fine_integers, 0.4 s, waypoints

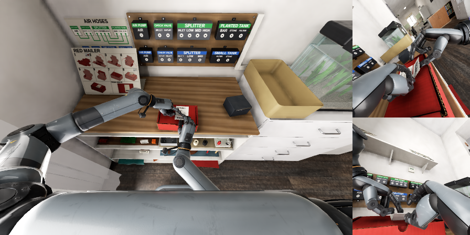R 476 -35 905, 94 15 -30, 34 -49 81, 10, tips 16 26 124, 25 62 125, 6 44 75, -13 40 67. L 528 36 869, 4 -22 -98, -19 96 -22, 0, tips 35 -78 95, 30 -110 120, 6 -40 65, -13 -38 60. Base. Head 0 55. Camera 120 -1 1425, 57 0 -82, 0 -100 0
47641,-3466,90504,18365,12147,14734,1000,1575,2643,12354,2489,6236,12499,560,4350,7453,-1309,4011,6662,52840,3642,86940,-3107,30863,-3451,0,3524,-7751,9458,2955,-11025,12042,560,-4029,6499,-1301,-3759,5960,0,0,0,-17,9608

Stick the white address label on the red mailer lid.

46913,-3111,90331,18371,12258,14733,1741,1747,1944,12466,2500,6312,12525,560,4352,7465,-1319,4009,6613,52801,4269,85418,-3156,31014,-2541,0,3476,-7703,9464,2763,-8811,12542,560,-3992,6541,-1282,-3763,5965,-2,0,4,-10,9606
